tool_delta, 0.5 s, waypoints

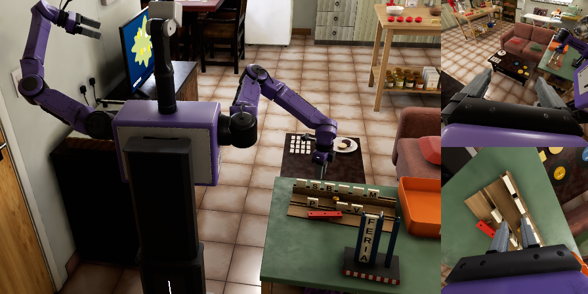R 369 1008 1443, -1 100 6, 57 -5 82, 27. L -518 496 1768, 86 43 26, 23 13 -96, 94. Base. Camera 1148, -2 52 86, 100 3 0

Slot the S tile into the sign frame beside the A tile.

R521520547506496465500 L501500500500500500500 B500500500
